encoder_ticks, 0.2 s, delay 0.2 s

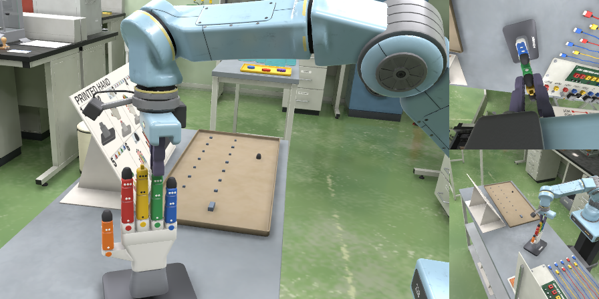R joints -29 46 -41 62 0 100 113, 664 114 1150, -2 4 -100, -48 87 5, 14. Torso joints 583. Base. Camera 458 721 1430, 15 -92 -37, -98 -19 7
1719,2567,1581,2757,2047,3183,3333,14,583,0,0,2048

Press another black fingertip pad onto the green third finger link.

1716,2575,1582,2773,2064,3156,3339,0,583,0,0,2048
